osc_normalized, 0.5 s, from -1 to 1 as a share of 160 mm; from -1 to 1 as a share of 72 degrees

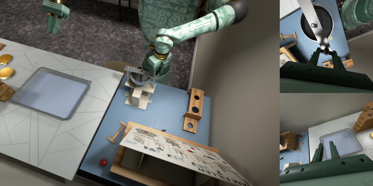R 618 -409 434, 76 3 -65, 3 -100 -1, 22. L 512 118 289, 0 0 -100, -87 50 0, 39. Base. Camera 1012 208 875, -49 -17 -85, -41 91 5

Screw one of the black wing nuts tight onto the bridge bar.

[0.000, 0.000, 0.000, 0.000, 0.000, 0.000, 0.60, 0.001, 0.002, -0.081, 0.000, 0.000, 0.000, 0.48, 0.000, 0.000, 0.000]
